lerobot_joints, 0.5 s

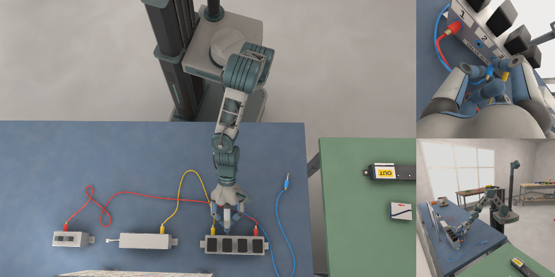R joints 36 55 32 116 -16 -18 72, 282 -641 38, 26 -75 -61, -94 -34 0, 0, tips 0 -8 156, 30 0 158, 0 8 156, 24 0 99. Torso joints 552. Base. Camera 307 -721 1292, -15 27 -95, 94 35 -5
{"j1.pos": 35.5, "j2.pos": 54.8, "j3.pos": 31.9, "j4.pos": 115.8, "j5.pos": -16.3, "j6.pos": -17.5, "j7.pos": 72.3, "grip.pos": 0, "thumb_x.pos": 0.0, "thumb_y.pos": -8.2, "thumb_z.pos": 155.8, "index_x.pos": 30.1, "index_y.pos": 0.0, "index_z.pos": 158.1, "middle_x.pos": 0.0, "middle_y.pos": 8.0, "middle_z.pos": 156.0, "ring_x.pos": 23.7, "ring_y.pos": 0.0, "ring_z.pos": 98.6, "t1.pos": 552.2, "forward.pos": 0.0, "left.pos": 0.0, "turn_left.pos": 0.0}

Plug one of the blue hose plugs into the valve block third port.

{"j1.pos": 35.9, "j2.pos": 53.5, "j3.pos": 33.7, "j4.pos": 113.4, "j5.pos": -15.3, "j6.pos": -16.4, "j7.pos": 73.4, "grip.pos": 0, "thumb_x.pos": 0.0, "thumb_y.pos": -4.8, "thumb_z.pos": 155.2, "index_x.pos": 9.3, "index_y.pos": 0.0, "index_z.pos": 152.1, "middle_x.pos": 0.0, "middle_y.pos": 3.9, "middle_z.pos": 153.6, "ring_x.pos": 23.7, "ring_y.pos": 0.0, "ring_z.pos": 99.4, "t1.pos": 551.9, "forward.pos": 0.1, "left.pos": 0.0, "turn_left.pos": 0.0}
